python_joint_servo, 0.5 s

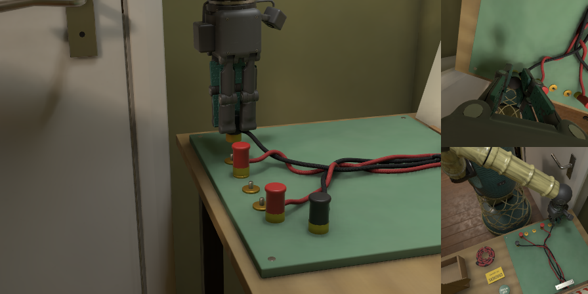R joints 147 -2 44 103 -27 -53 57, 621 148 60, 1 0 -100, -1 -100 0, 19. Torso joints 397. Camera 354 -621 323, 29 89 -36, 95 -31 -2
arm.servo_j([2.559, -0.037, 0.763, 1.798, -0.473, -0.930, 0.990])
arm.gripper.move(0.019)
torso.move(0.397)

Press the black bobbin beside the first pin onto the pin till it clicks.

arm.servo_j([2.583, -0.023, 0.736, 1.847, -0.464, -0.901, 1.052])
arm.gripper.move(0.008)
